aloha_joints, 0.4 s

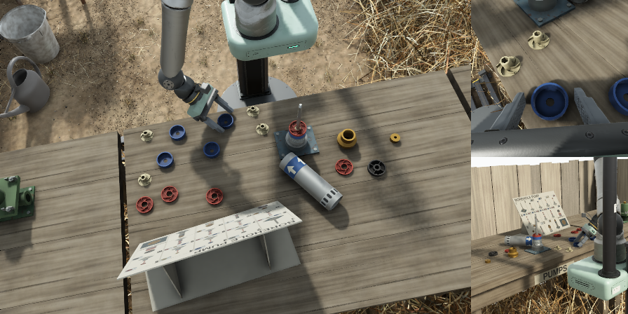R joints 44 36 -4 124 59 56 23, 397 -174 20, 36 61 -71, 86 -51 0, 70. Torso joints 465. Base. Camera 1102 -170 1124, -45 1 -89, 17 98 -8
[0.774, 0.625, -0.078, 2.159, 1.023, 0.976, 0.398, 0.64, 0.465, 0.000, 0.000, 0.000]

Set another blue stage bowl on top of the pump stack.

[0.774, 0.625, -0.078, 2.159, 1.023, 0.976, 0.398, 0.31, 0.465, 0.000, 0.000, 0.000]
